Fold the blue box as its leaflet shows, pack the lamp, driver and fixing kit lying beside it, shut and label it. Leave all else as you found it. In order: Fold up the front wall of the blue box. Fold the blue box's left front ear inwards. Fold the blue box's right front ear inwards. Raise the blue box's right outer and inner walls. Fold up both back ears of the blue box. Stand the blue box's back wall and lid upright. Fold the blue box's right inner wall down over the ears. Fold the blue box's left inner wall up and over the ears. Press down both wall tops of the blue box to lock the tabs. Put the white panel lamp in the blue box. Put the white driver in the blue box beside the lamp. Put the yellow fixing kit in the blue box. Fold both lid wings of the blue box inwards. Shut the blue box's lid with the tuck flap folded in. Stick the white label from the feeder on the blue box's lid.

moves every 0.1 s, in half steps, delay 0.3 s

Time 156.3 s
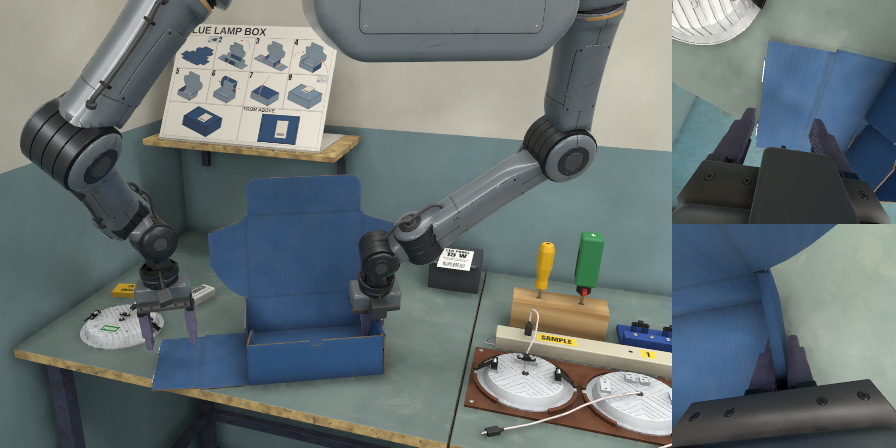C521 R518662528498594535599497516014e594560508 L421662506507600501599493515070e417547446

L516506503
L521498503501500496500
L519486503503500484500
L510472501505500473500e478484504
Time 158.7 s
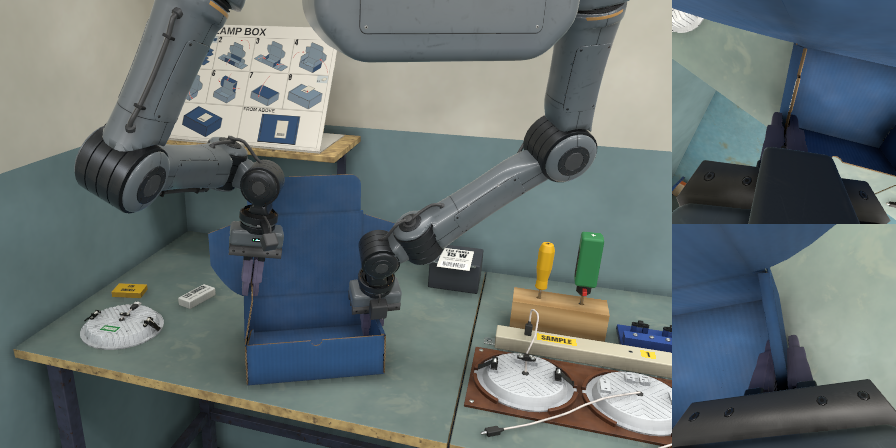C521 R518662528498594534599497516014e594560508 L458633512481598497597519515007e433556449

hold
hold
L489502498499498504500e505500491
L474504496498498509500e495496490
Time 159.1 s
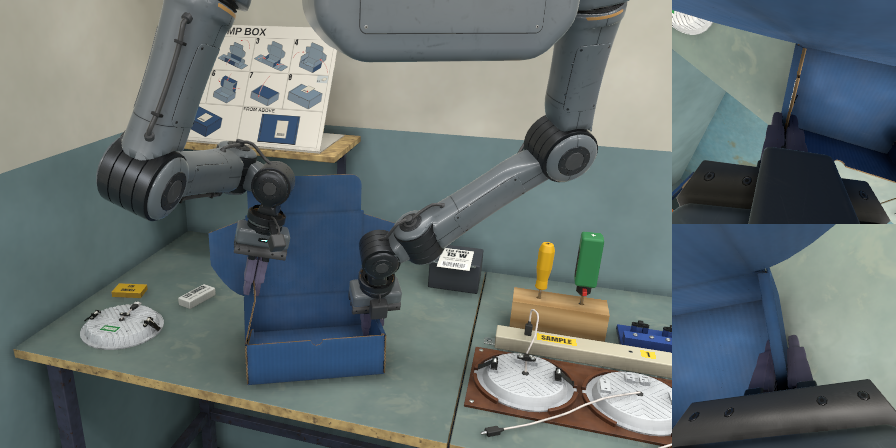C521 R518662528497594534599497516014e594560508 L459633512478597497596522514007e435557449

L457512492498500511500e467486501
L446524492497498513500e444478515
L446536492497498513500e431470533
L448546492497500513500e435468544
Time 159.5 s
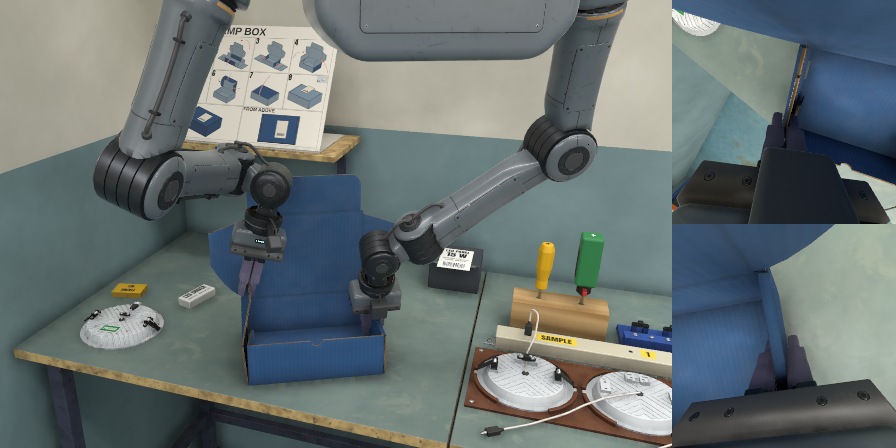C521 R518662528498594535599497516014e594560508 L454634511472596496595528514007e432556448

L457556495498500511500
L467558495498498511500
L480538496499498507500
L491510498500498497500
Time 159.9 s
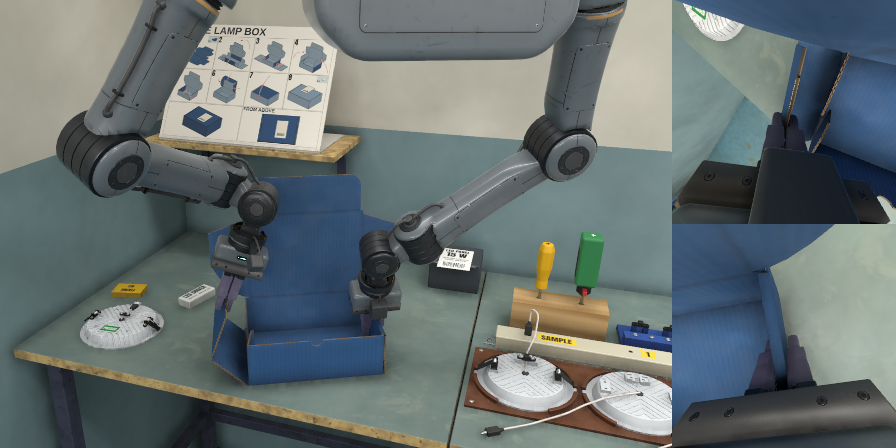C521 R518662528498594535599497516014e594560508 L443643510463593495592538513007e419549457

L496484499502498473500
L496464499506500450500e440448456
L493456499510500440500e428430458
L500460500510500440513
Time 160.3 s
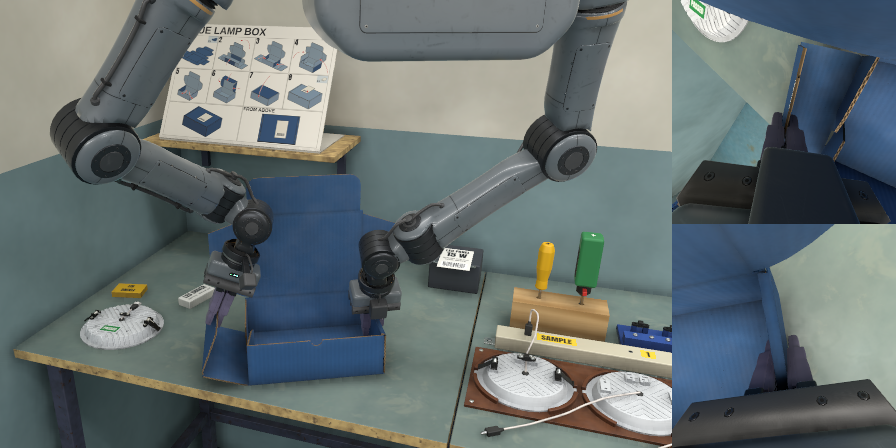C521 R518662528498594535599497516014e594560508 L441647509468595495594532514007e414546458

L502476501507500458500
L497490500504500477534
L486492498503498476500
L470480495505500470500
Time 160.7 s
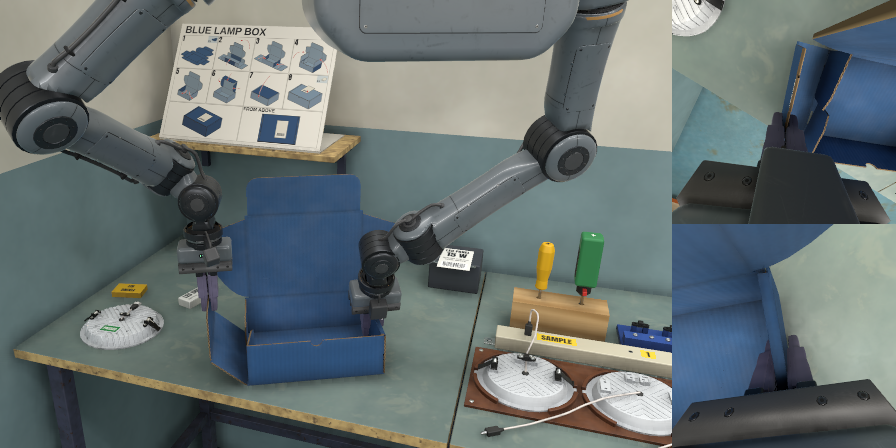C521 R517662527498594535599497516014e594560508 L440639509507600501599493515006e402533450

L461454496505500473500
L466438494504500480500
L480456499502500489500
hold
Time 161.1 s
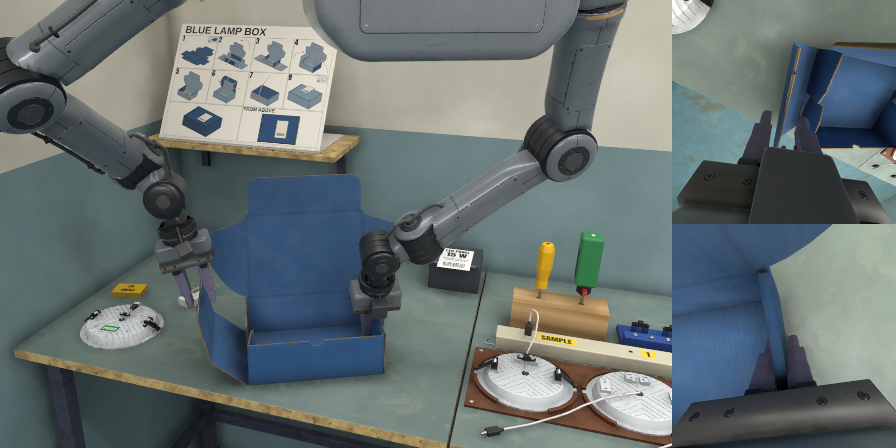C521 R518662528498594535599497515014e594560508 L434634508526597504595474515040e396524447

L503500500
hold
hold
hold
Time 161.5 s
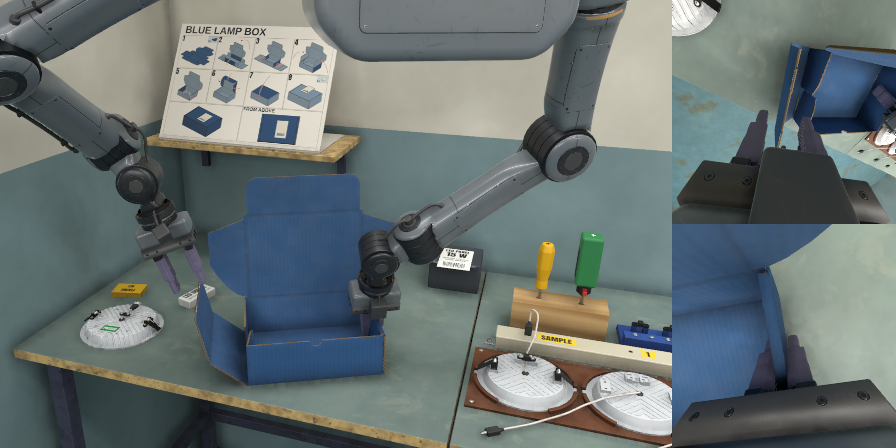C521 R518662528498594535599497516014e594560508 L432628508531595505594469514040e393518447

L454518498509500492491
L416538496519502484490
L426560497521502476500
L465578504519502469500e530560523
L503578508519504466538e539574544
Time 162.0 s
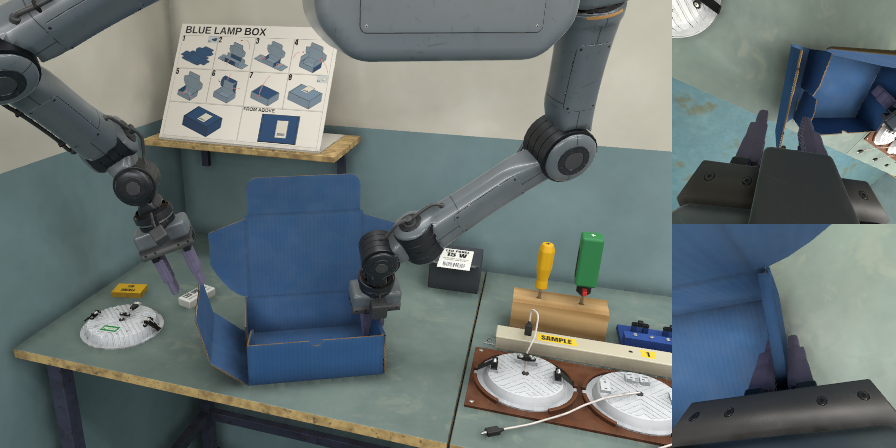C521 R518662528498594535599497516014e594560508 L425631507535593509593464513040e392517445

L536558513516506466500
L568536516512504471540
L585518521507504477540
L589504519502504486526
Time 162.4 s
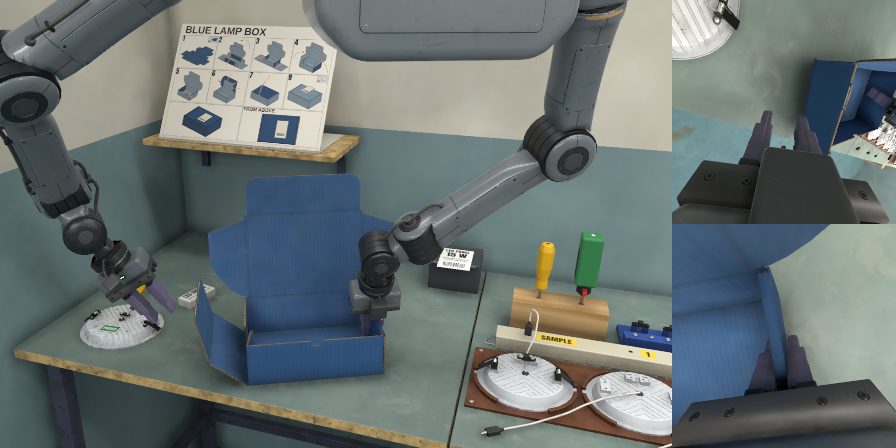C521 R518662528498594535599497516014e594560508 L420646509556580521581442504030e400532453

L586492519501500493500
L579488516
L569490515501500498500
L558490516
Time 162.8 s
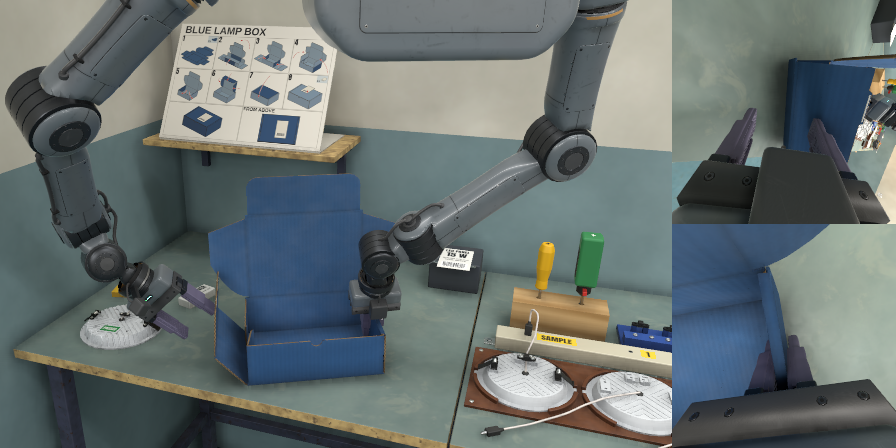C521 R518662528498594535599497516014e594560508 L439649513569569523571430498072e406538455

L549490511
L540492506
L531496503
L523500504498498506500
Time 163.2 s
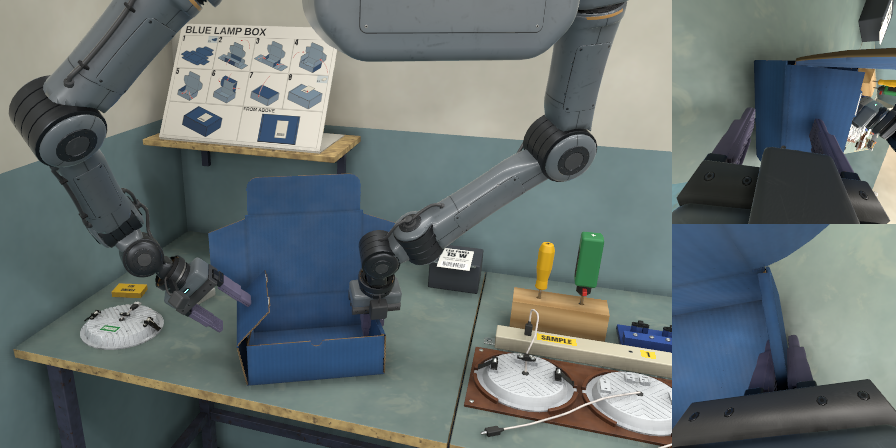C521 R518662528498594535599497516014e594560508 L453646516569568523571429498071e408540452

L517502504497496513500
R500500500 L511510502497496524497
L507516501500494537500
L507518501503492539494
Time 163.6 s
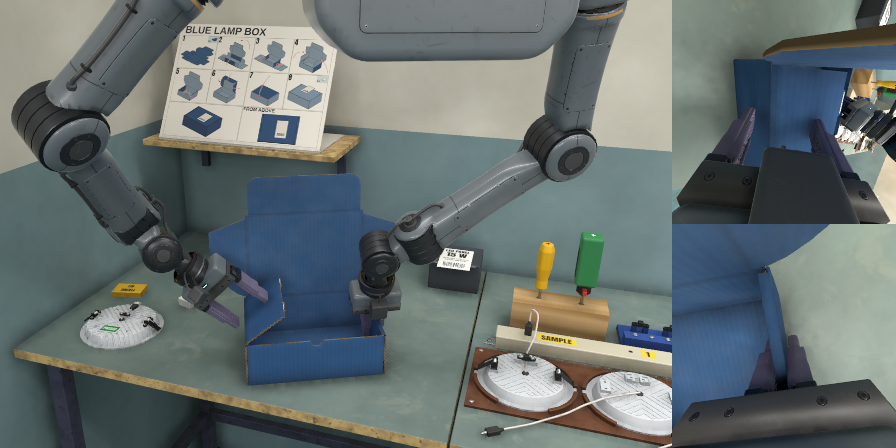C521 R518663528498594535599497516014e594560508 L459646517567571523573432499072e409541450

L504518501504492535500
L503518500505492531500
L499518502505492528496
L499520502505494525492
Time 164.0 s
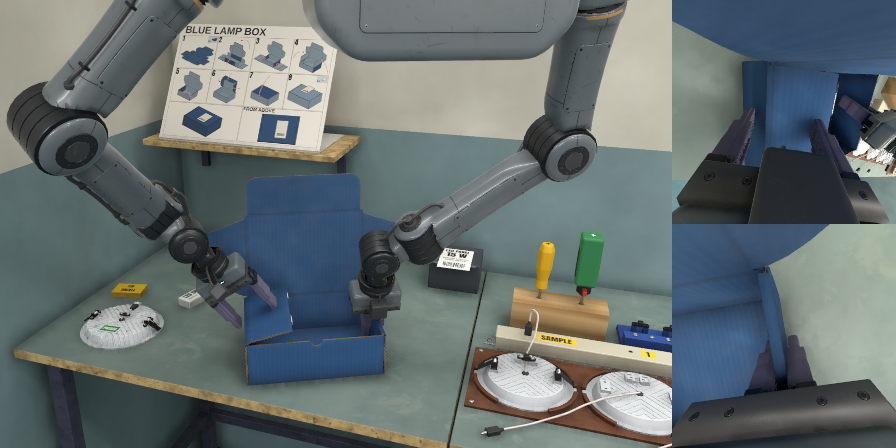C521 R518662528498594535599497516014e594560508 L461649518546585526588452503067e411541445

L499522502505494525500
L499526502503492524500
L497526500503492524500
L496528502503492524494
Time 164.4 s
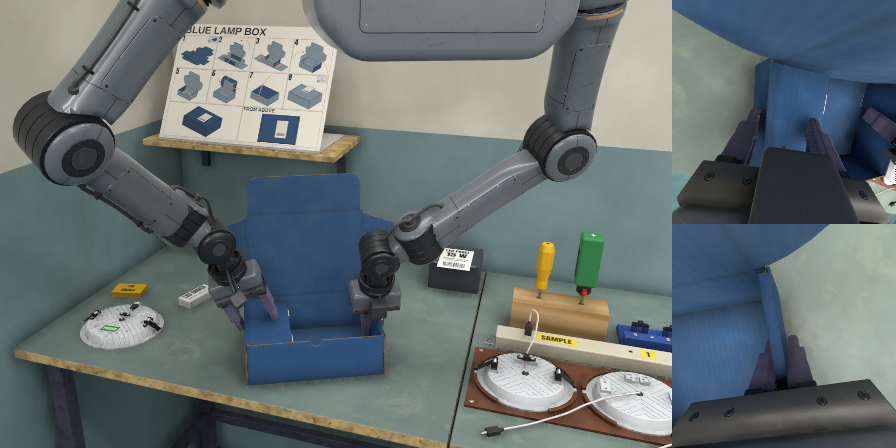C521 R518662528498594535599497515014e594560508 L461653518526591531596471506058e415544442

L494532500502492528500
L493534502499490531490
L486530501495488533488
L490524499496490526483
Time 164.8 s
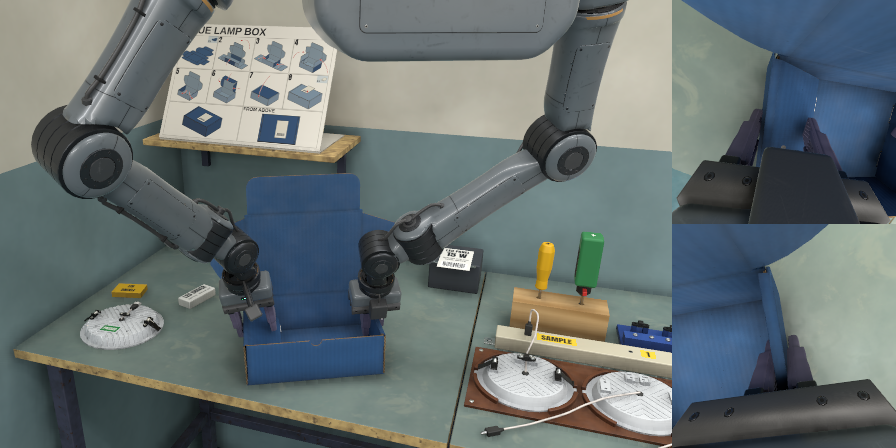C521 R518662528498594535599497515014e594560508 L461659518507594534599489512052e422549441

L489516498
L490512496499498504490
L485510495500498506490
L483508496500498506490
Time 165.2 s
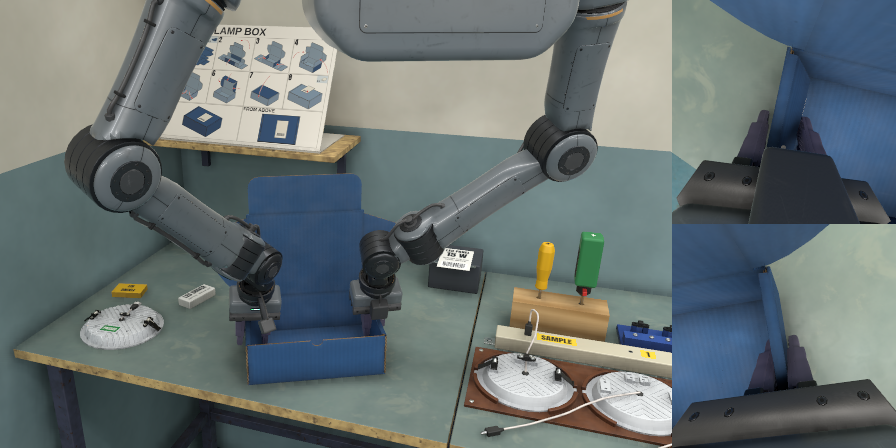C521 R518663528498594534599497516014e594560508 L458663519486594532598508518037e428552444

L483504496499498504490
L484502497499500504490e490496505
L489500498500500503490
L490498499500500503490
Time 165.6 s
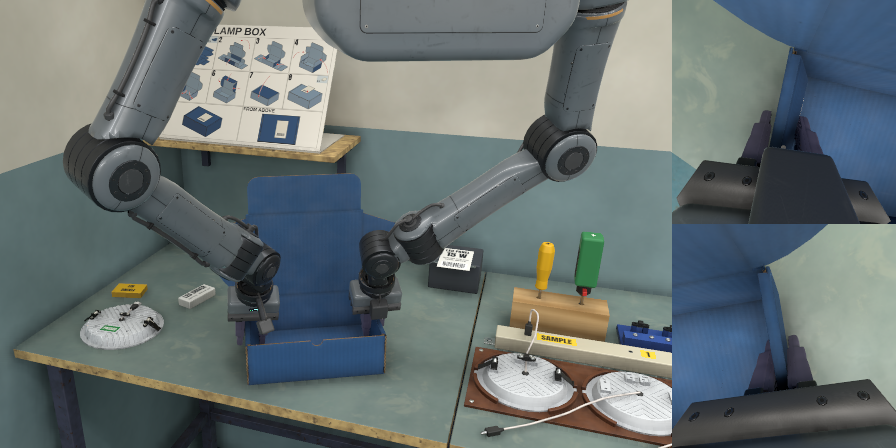C521 R517663528498594534599497516014e593560508 L457663518488594533598506518032e426552443

L492498501499500502490
R504502501501502496508 L492500503499500504490
R503508500501504496500 L493506502
R504514498501504496500 L493514499
